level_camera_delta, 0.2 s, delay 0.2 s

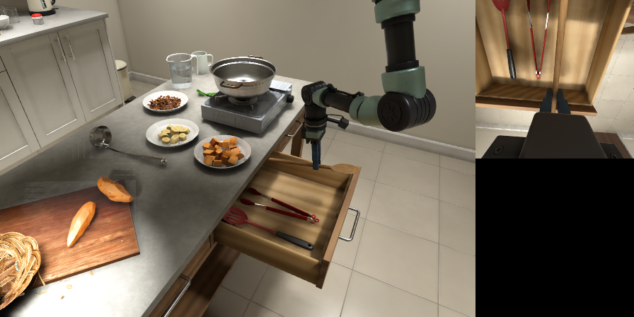R 258 623 811, 16 98 -9, 46 0 89, 10. Camera 813, 0 60 80, 100 0 0

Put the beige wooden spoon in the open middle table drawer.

R475573513500500500491
